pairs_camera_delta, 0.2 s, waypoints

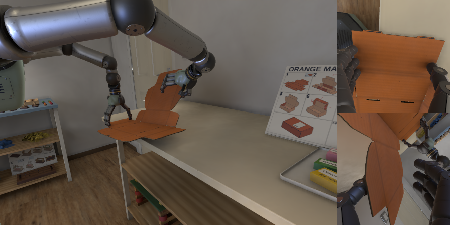R 18 -95 937, -48 37 80, -85 -43 -31, 70, tips 0 -45 145, 23 43 147, 0 43 147, -23 43 147. L -281 41 1183, 8 97 24, 79 -21 58, 119, tips 0 69 145, 23 -68 146, 0 -68 146, -23 -69 146. Base. Camera 326, -7 -97 -24

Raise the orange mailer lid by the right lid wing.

R: position x=-46 y=+1 z=-42 rotation rx=+4.3 ry=-4.8 rz=-12.2 grip=-1 thumb thumb_x=+0 thumb_y=+1 thumb_z=+0 index index_x=+0 index_y=+0 index_z=+0 middle middle_x=+0 middle_y=+0 middle_z=+0 ring ring_x=+0 ring_y=+0 ring_z=+0 | L: position x=-1 y=+11 z=+3 rotation rx=-0.4 ry=-0.7 rz=+1.3 grip=+3 thumb thumb_x=+0 thumb_y=+4 thumb_z=+0 index index_x=+0 index_y=+1 index_z=+0 middle middle_x=+0 middle_y=+0 middle_z=+1 ring ring_x=+0 ring_y=+2 ring_z=+1 | base forward=+0 left=+1 turn_left=+0.0
